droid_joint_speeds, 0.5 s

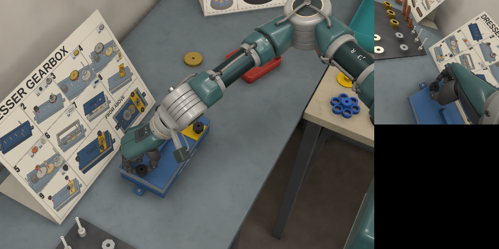R joints 90 35 -104 102 63 -47 41, 567 6 74, 0 -1 -100, 79 61 -1, 11, tips 15 28 124, 15 64 125, 6 44 70, -10 40 62, -21 40 55. Torso joints 699. Base. Camera 171 486 1043, 30 -53 -79, -87 -50 0

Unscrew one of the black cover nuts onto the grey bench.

[-0.25, -0.04, 0.37, -0.47, 1.28, -0.18, -2.33, 1.00, 0.000, 0.000, 0.000, 0.000, 0.000, 0.000, 0.000, 0.000, -0.008, 0.000, 0.001, -0.006, -0.002, 0.002, -0.007, 0.000, 0.000, 0.000, 0.000]
